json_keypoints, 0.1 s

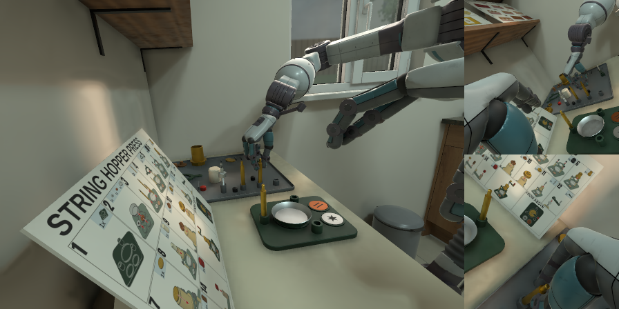R 643 -237 89, 0 1 -100, 90 43 0, 1, tips 21 41 153, 25 70 155, 9 54 85. L 536 192 234, 26 -36 -90, -51 73 -45, 119, tips 21 14 152, 30 -130 154, 6 -130 154. Base. Camera 742 435 344, -1 -95 -30, -100 4 -7
{"right": {"points": [643.6, -237.5, 209.5, 633.9, -241.2, 89.5, 652.7, -232.2, 89.5], "thumb": [21.5, 40.6, 153.0], "index": [24.9, 69.9, 155.0], "middle": [8.7, 53.7, 85.2]}, "left": {"points": [504.6, 235.6, 341.2, 500.0, 243.0, 202.8, 571.3, 141.0, 264.8], "thumb": [21.4, 13.6, 151.9], "index": [29.9, -129.7, 153.6], "middle": [5.8, -130.3, 154.4]}, "base": [0.0, 0.0, 0.000]}

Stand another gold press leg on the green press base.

{"right": {"points": [643.6, -237.4, 210.1, 634.3, -241.1, 90.1, 652.3, -232.4, 90.1], "thumb": [22.5, 48.7, 150.6], "index": [26.3, 60.2, 151.9], "middle": [8.7, 53.8, 81.7]}, "left": {"points": [504.8, 235.5, 341.3, 500.2, 242.9, 202.9, 571.5, 141.0, 264.8], "thumb": [21.3, 13.5, 151.9], "index": [30.0, -129.6, 153.6], "middle": [5.8, -130.1, 154.5]}, "base": [0.1, 0.1, 0.000]}
